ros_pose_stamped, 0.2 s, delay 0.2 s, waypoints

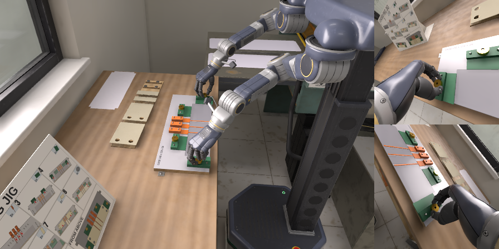R 418 -229 868, -1 1 -100, 86 52 0, 16, tips 15 32 124, 24 63 125, 6 63 125, -10 43 56, -22 42 51. L 420 227 868, -1 0 -100, -81 -58 0, 16, tips 16 -32 124, 24 -62 125, 5 -63 126, -10 -43 56, -22 -42 51. Base. Camera 397 978 1578, 7 -80 -60, -100 -9 1
right_pose: {position: {x: 0.4176, y: -0.2290, z: 0.8681}, orientation: {x: -0.492, y: -0.870, z: -0.003, w: 0.005}}
right_gripper: {position: 0.0156}
right_thumb: {thumb_x: 0.0147, thumb_y: 0.0322, thumb_z: 0.1238}
right_index: {index_x: 0.0243, index_y: 0.0625, index_z: 0.1251}
right_middle: {middle_x: 0.0058, middle_y: 0.0629, middle_z: 0.1248}
right_ring: {ring_x: -0.0101, ring_y: 0.0431, ring_z: 0.0558}
right_little: {little_x: -0.0218, little_y: 0.0417, little_z: 0.0507}
left_pose: {position: {x: 0.4198, y: 0.2270, z: 0.8675}, orientation: {x: 0.890, y: -0.456, z: -0.003, w: 0.001}}
left_gripper: {position: 0.0156}
left_thumb: {thumb_x: 0.0159, thumb_y: -0.0318, thumb_z: 0.1241}
left_index: {index_x: 0.0243, index_y: -0.0616, index_z: 0.1255}
left_middle: {middle_x: 0.0050, middle_y: -0.0633, middle_z: 0.1256}
left_ring: {ring_x: -0.0105, ring_y: -0.0428, ring_z: 0.0560}
left_little: {little_x: -0.0219, little_y: -0.0417, little_z: 0.0511}
base: {forward: 0.0000, left: 0.0000, turn_left: 0.000}

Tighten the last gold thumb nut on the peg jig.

right_pose: {position: {x: 0.4176, y: -0.2279, z: 0.8687}, orientation: {x: -0.803, y: -0.596, z: -0.002, w: 0.002}}
right_gripper: {position: 0.0010}
right_thumb: {thumb_x: 0.0188, thumb_y: 0.0581, thumb_z: 0.1137}
right_index: {index_x: 0.0218, index_y: 0.0486, index_z: 0.1202}
right_middle: {middle_x: 0.0054, middle_y: 0.0511, middle_z: 0.1196}
right_ring: {ring_x: -0.0104, ring_y: 0.0425, ring_z: 0.0560}
right_little: {little_x: -0.0211, little_y: 0.0409, little_z: 0.0512}
left_pose: {position: {x: 0.4176, y: 0.2308, z: 0.8672}, orientation: {x: 0.603, y: -0.798, z: -0.001, w: 0.003}}
left_gripper: {position: 0.0000}
left_thumb: {thumb_x: 0.0135, thumb_y: -0.0578, thumb_z: 0.1141}
left_index: {index_x: 0.0218, index_y: -0.0490, index_z: 0.1209}
left_middle: {middle_x: 0.0060, middle_y: -0.0485, middle_z: 0.1186}
left_ring: {ring_x: -0.0105, ring_y: -0.0435, ring_z: 0.0559}
left_little: {little_x: -0.0212, little_y: -0.0410, little_z: 0.0517}
base: {forward: 0.0002, left: -0.0001, turn_left: 0.000}
